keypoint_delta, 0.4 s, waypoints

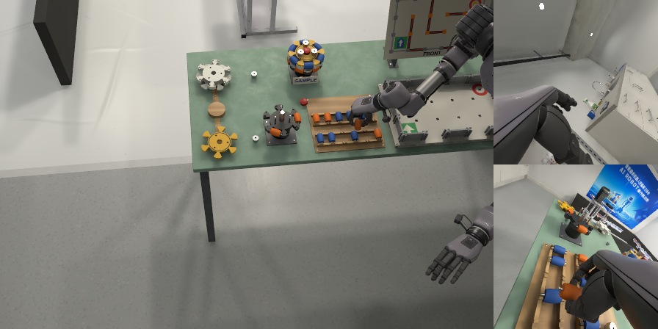R 451 1672 1186, 5 100 -1, -95 5 32, 11, tips 14 28 124, 22 64 125, 5 44 64, -12 42 56, -27 39 52. L 572 1461 512, -44 65 -62, 64 71 29, 96, tips 15 12 123, 26 -105 124, 5 -106 125, -16 -106 122, -40 -102 103. Base. Camera 2556, 1 86 51, 100 -1 0

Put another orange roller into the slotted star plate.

R447489516499499490526500493t502511497i499488496m500500499r500500500l500501499 L500500500500500501500501500 B500500500
